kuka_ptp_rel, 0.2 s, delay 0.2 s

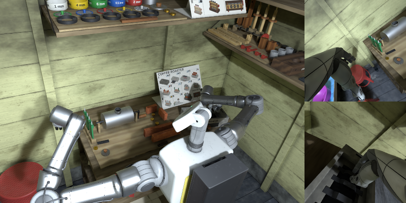R joints 54 87 -69 105 66 -96 139, 541 -614 78, 3 4 -100, -27 -96 -5, 4, tips 16 36 134, 17 63 135, 7 48 68, -11 46 60. L joints 10 86 26 129 85 -92 39, 483 469 322, 0 0 -100, -100 0 0, 104, tips 9 10 133, 25 -112 135, 7 -113 135, -11 -113 131. Torso joints 649. Base. Camera -503 579 1202, 70 -43 -58, -48 -87 7

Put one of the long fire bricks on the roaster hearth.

R: PTP_REL {A1 0.83, A2 0.48, A3 0.72, A4 0.06, A5 0.71, A6 -1.14, A7 -0.77}
R: GRIP(8.4)
R: SET_middle({middle_x 0.0, middle_y -0.5, middle_z 3.7})
R: SET_ring({ring_x 0.0, ring_y -1.3, ring_z 5.5})
L: PTP_REL {A1 0.07, A2 0.06, A3 -0.12, A4 -0.03, A5 0.01, A6 0.05, A7 0.02}
